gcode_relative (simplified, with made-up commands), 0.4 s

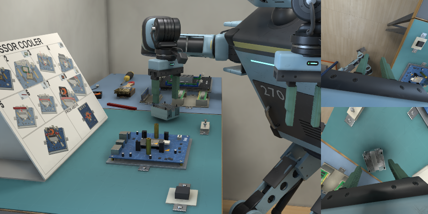R 408 -210 68, 1 1 -100, 95 32 1, 76. L 400 314 148, 0 0 -100, 81 -59 0, 34. Base. Camera 912 748 348, -43 -86 -28, -89 45 1

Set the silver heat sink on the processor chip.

T1 G91 G1 X2.0 Y0.3 Z-30.7 A0.1 B0.2 C0.3 S76.0
